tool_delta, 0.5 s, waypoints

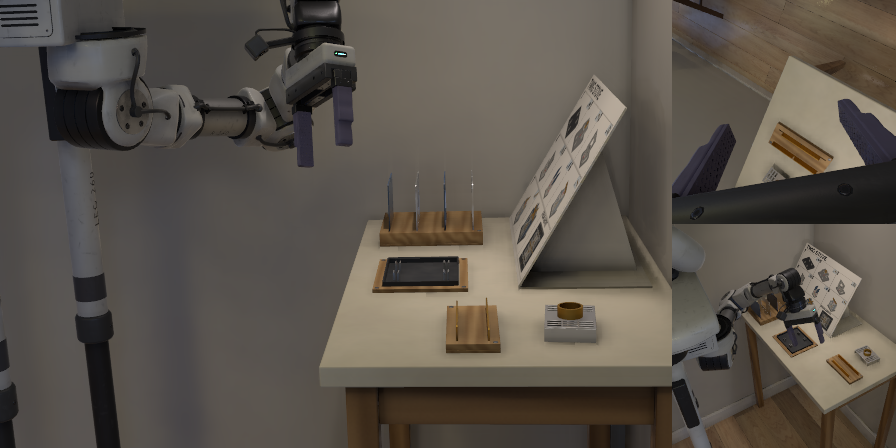R -26 242 1418, 1 90 -44, -50 39 77, 93. Base. Camera 495, -1 24 97, 100 5 0

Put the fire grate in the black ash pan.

R448482534492486582464 B500500500
